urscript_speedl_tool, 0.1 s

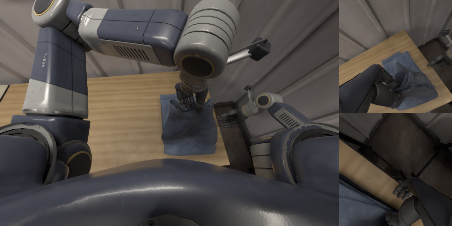R 290 610 235, -84 54 -8, 54 84 5, 47, tips 15 16 124, 21 78 126, 4 78 126, -12 78 122, -27 80 109. L 91 328 169, 22 90 -37, 14 -41 -90, 4, tips 15 -34 126, 21 -52 126, 4 -53 127, -13 -48 122, -28 -49 110. Base. Head 0 66. Camera 1523, 0 91 41, 100 0 0

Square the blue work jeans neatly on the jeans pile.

speedl(in_tool([0.000, 0.000, 0.000, 0.00, 0.00, 0.00]), a=5) # right
rq_move(129) # right
set_thumb([0.000, 0.000, 0.000]) # right
set_index([0.000, 0.000, 0.000]) # right
set_middle([0.000, 0.000, 0.000]) # right
set_ring([0.000, 0.000, 0.000]) # right
set_little([0.000, 0.000, 0.000]) # right
speedl(in_tool([0.000, 0.000, 0.000, 0.00, 0.00, 0.00]), a=5) # left
rq_move(255) # left
set_thumb([0.000, 0.000, 0.000]) # left
set_index([0.000, 0.000, 0.000]) # left
set_middle([0.000, 0.000, 0.000]) # left
set_ring([0.000, 0.000, 0.000]) # left
set_little([0.000, 0.000, 0.000]) # left
set_base([0.000, 0.000, 0.00])
set_head([0.00, 0.00])
